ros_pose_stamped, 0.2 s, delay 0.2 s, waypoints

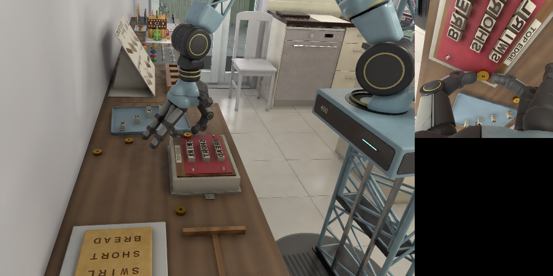R 555 -151 66, 0 1 -100, 94 35 0, 27, tips 0 -27 158, 30 125 157, 0 24 160, -30 123 159. Base. Camera 728 715 545, -23 -84 -48, -97 23 7
pose: {position: {x: 0.5550, y: -0.1506, z: 0.0655}, orientation: {x: -0.570, y: -0.822, z: -0.002, w: 0.003}}
gripper: {position: 0.0274}
thumb: {thumb_x: 0.0000, thumb_y: -0.0267, thumb_z: 0.1579}
index: {index_x: 0.0303, index_y: 0.1245, index_z: 0.1568}
middle: {middle_x: 0.0000, middle_y: 0.0240, middle_z: 0.1599}
ring: {ring_x: -0.0303, ring_y: 0.1226, ring_z: 0.1589}
base: {forward: 0.0000, left: 0.0000, turn_left: 0.000}

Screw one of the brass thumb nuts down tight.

pose: {position: {x: 0.5550, y: -0.1514, z: 0.0646}, orientation: {x: -0.570, y: -0.822, z: -0.002, w: 0.003}}
gripper: {position: 0.0166}
thumb: {thumb_x: 0.0000, thumb_y: -0.0210, thumb_z: 0.1581}
index: {index_x: 0.0303, index_y: 0.1246, index_z: 0.1568}
middle: {middle_x: 0.0000, middle_y: 0.0175, middle_z: 0.1599}
ring: {ring_x: -0.0303, ring_y: 0.1246, ring_z: 0.1569}
base: {forward: -0.0010, left: 0.0000, turn_left: 0.000}
